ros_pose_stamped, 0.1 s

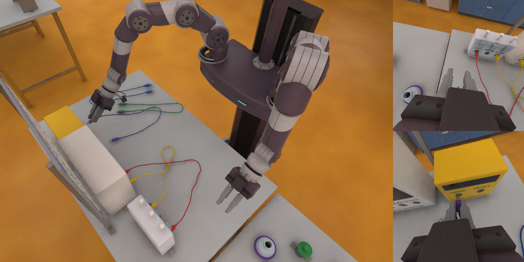R 593 -387 108, 73 0 -68, -1 -100 -1, 14. L 474 291 185, 74 0 -68, 0 -100 0, 28. Base. Camera 745 424 966, -42 -42 -80, -73 68 2
right_pose: {position: {x: 0.5933, y: -0.3871, z: 0.1083}, orientation: {x: -0.916, y: 0.005, z: -0.401, w: 0.002}}
right_gripper: {position: 0.0135}
left_pose: {position: {x: 0.4739, y: 0.2905, z: 0.1845}, orientation: {x: 0.916, y: 0.000, z: 0.401, w: 0.002}}
left_gripper: {position: 0.0277}
base: {forward: 0.0000, left: 0.0000, turn_left: 0.000}

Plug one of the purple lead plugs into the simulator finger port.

right_pose: {position: {x: 0.5937, y: -0.3872, z: 0.1047}, orientation: {x: -0.915, y: 0.005, z: -0.403, w: 0.003}}
right_gripper: {position: 0.0000}
left_pose: {position: {x: 0.4741, y: 0.2904, z: 0.1845}, orientation: {x: 0.916, y: 0.000, z: 0.401, w: 0.002}}
base: {forward: 0.0001, left: 0.0000, turn_left: 0.000}
